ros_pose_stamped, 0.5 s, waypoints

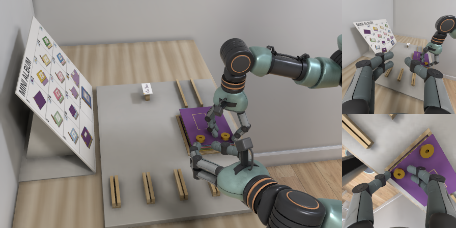R 339 -220 862, 0 0 -100, 76 -65 0, 39, tips 0 -27 145, 12 25 147, -12 34 147. L 475 41 1045, 28 -94 -20, -96 -29 0, 23, tips 0 21 145, 12 -20 146, -12 -19 146. Base. Camera 669 601 1554, -17 -79 -59, -98 18 3
right_pose: {position: {x: 0.3395, y: -0.2201, z: 0.8622}, orientation: {x: -0.907, y: -0.421, z: 0.000, w: 0.001}}
right_gripper: {position: 0.0391}
right_thumb: {thumb_x: 0.0000, thumb_y: -0.0265, thumb_z: 0.1453}
right_index: {index_x: 0.0115, index_y: 0.0252, index_z: 0.1467}
right_middle: {middle_x: -0.0115, middle_y: 0.0340, middle_z: 0.1470}
left_pose: {position: {x: 0.4747, y: 0.0405, z: 1.0449}, orientation: {x: 0.621, y: -0.461, z: 0.508, w: 0.379}}
left_gripper: {position: 0.0231}
left_thumb: {thumb_x: 0.0000, thumb_y: 0.0208, thumb_z: 0.1448}
left_index: {index_x: 0.0115, index_y: -0.0196, index_z: 0.1463}
left_middle: {middle_x: -0.0115, middle_y: -0.0193, middle_z: 0.1462}
base: {forward: 0.0000, left: 0.0000, turn_left: 0.000}

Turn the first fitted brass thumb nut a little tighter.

right_pose: {position: {x: 0.3593, y: -0.2198, z: 0.8927}, orientation: {x: -0.812, y: -0.583, z: 0.000, w: 0.000}}
right_gripper: {position: 0.0343}
right_thumb: {thumb_x: 0.0000, thumb_y: -0.0264, thumb_z: 0.1453}
right_index: {index_x: 0.0115, index_y: 0.0240, index_z: 0.1466}
right_middle: {middle_x: -0.0115, middle_y: 0.0250, middle_z: 0.1461}
left_pose: {position: {x: 0.4744, y: 0.0409, z: 1.0448}, orientation: {x: 0.622, y: -0.461, z: 0.508, w: 0.379}}
left_gripper: {position: 0.0232}
left_thumb: {thumb_x: 0.0000, thumb_y: 0.0209, thumb_z: 0.1448}
left_index: {index_x: 0.0115, index_y: -0.0197, index_z: 0.1462}
left_middle: {middle_x: -0.0115, middle_y: -0.0194, middle_z: 0.1461}
